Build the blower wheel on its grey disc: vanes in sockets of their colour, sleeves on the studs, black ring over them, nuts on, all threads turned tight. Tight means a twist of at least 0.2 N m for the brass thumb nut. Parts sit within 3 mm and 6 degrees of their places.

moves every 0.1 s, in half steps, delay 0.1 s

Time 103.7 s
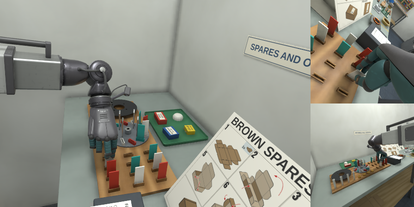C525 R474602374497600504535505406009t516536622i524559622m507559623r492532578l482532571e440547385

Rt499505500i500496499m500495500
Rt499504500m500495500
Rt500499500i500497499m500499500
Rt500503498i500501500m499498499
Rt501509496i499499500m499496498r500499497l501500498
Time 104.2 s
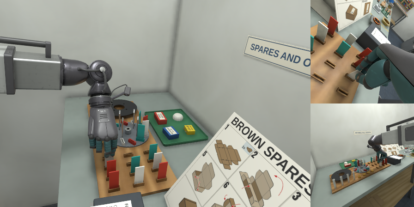C525 R474602374497600504535505406001t515538623i524555621m507555623r492532578l482532571e440547385

Rt502514494i499497499m499494497r500499496l502499496
Rt502514494i499494498m499493496r500499496
Rt501512495r500499496l502499496
Rr500499496l502499496
Rm500493497r500499496l501499496
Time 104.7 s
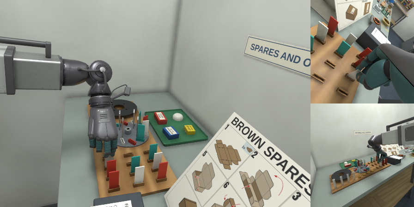C525 R474602374497600504535505406000t515541621i524555621m506554623r492530574l483531565e440547385

Rr500499496l501499496
Rr500499496
R503498499r500499496l501500498
R502480501500496500500r500499496l500501498
R501458503500490500500
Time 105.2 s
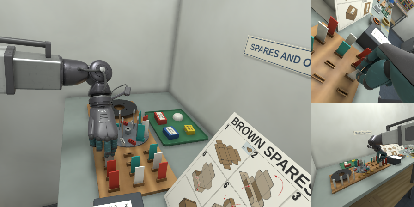C525 R474601374497600504535505406000t515541621i524555621m506554623r492529569l484530560e440547385

R503438510500480500500r500500496l500501499
R505428519498468499500
R508432535498462499500r500500497l500501499
R511440547501460498500
R514452557501460498500
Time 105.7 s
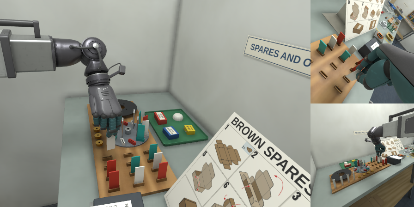C525 R475585379497600503556504418000t515541621i524555621m506554623r492528565l483531557e436534386

R514460562500460500500
R515470566500462500500
R515476566501462498500
R515482566501460498500
R515484566501460498500
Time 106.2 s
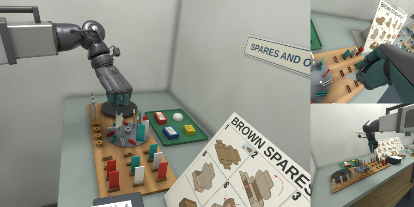C525 R478576396497600502582504443000t515541621i524555621m506554623r492528564l483531557e434526393

R515488566501462498500
R515492566503462499500
R515494566503460499500
R515494566503460499500
R514496568501462498500
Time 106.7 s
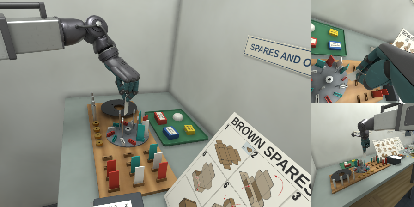C525 R481573414497600501597503475000t515541621i524555621m506554623r492528564l483531557e435524401

R514498568501462498500
R516502569503460499500
R517504567502460501500
R517514567502462501500t500511496r499501498
R514528563503462499500
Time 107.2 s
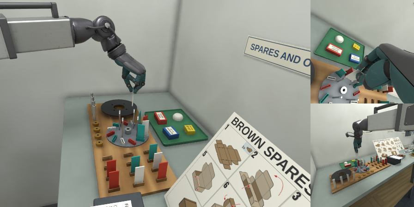C525 R485573432498600500599502510000t515541621i524555621m506554623r492528564l483531557e439524408

R509550542503460499500
R505568519503460499500
R502574505503464499500
R502568501502470501500
R501554496502478501500
